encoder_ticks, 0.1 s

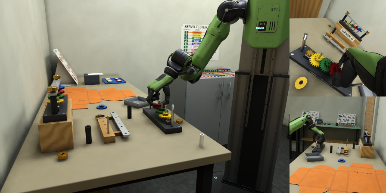R joints 3 27 115 -90 42, 465 -346 56, -3 -6 -100, 79 -61 1, 10, tips 18 27 107, 18 60 108, 6 44 67, -10 41 60. Torso joints 715. Base. Camera 1215 44 312, -83 -50 -24, -52 86 0
2077,2356,3353,1022,2526,10,18,27,107,18,60,108,6,44,67,-10,41,60,715,0,0,2048

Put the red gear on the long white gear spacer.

2078,2355,3353,1022,2527,7,17,28,106,19,57,106,6,44,67,-10,41,60,715,0,0,2048
